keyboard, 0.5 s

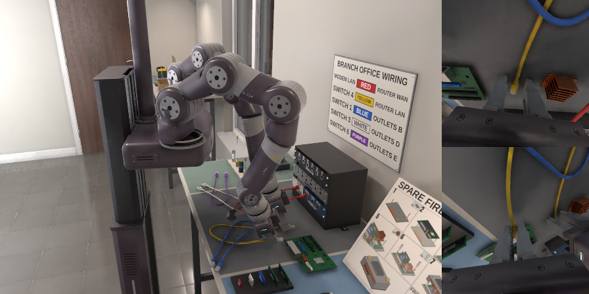R 146 679 922, 36 89 27, -2 -28 96, 12. L 203 716 1048, 37 93 2, -5 0 100, 32. Base. Camera 735, -1 38 93, 100 2 0

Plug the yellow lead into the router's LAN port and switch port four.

R> x12 L> d3 f2 w1
